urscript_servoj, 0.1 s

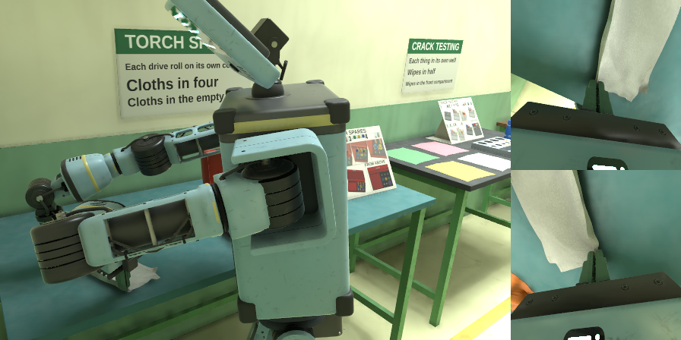R joints 84 -1 -104 23 -81 85 -124, 560 -137 28, -22 -6 -97, 52 84 -16, 3. L joints 85 16 -107 101 -109 60 59, 363 -22 28, 4 -21 -98, -52 -84 16, 2. Torso joints 517. Base. Camera 36 883 665, 0 -95 -32, -100 -1 4
servoj([1.4598, -0.0130, -1.8121, 0.4007, -1.4082, 1.4801, -2.1616]) # right
rq_move(249) # right
servoj([1.4846, 0.2711, -1.8672, 1.7598, -1.8982, 1.0559, 1.0356]) # left
rq_move(249) # left
set_torso([0.517])
set_base([0.000, 0.000, 0.0000])

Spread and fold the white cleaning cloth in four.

servoj([1.4585, -0.0192, -1.8117, 0.3887, -1.4079, 1.4813, -2.1672]) # right
rq_move(200) # right
servoj([1.4848, 0.2723, -1.8671, 1.7597, -1.8978, 1.0559, 1.0342]) # left
rq_move(198) # left
set_base([0.000, 0.000, 0.0002])
